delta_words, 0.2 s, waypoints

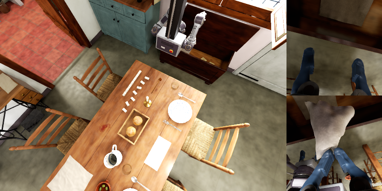R 604 1190 1292, -13 97 -20, 85 0 -53, 1. L 436 1332 1273, 0 100 0, 85 0 -53, 72. Base. Camera 1927, -4 94 34, 100 5 0

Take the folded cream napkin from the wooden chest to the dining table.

R left 12 up 59 near 1 tipaway 0 close 1 L right 0 B500500500
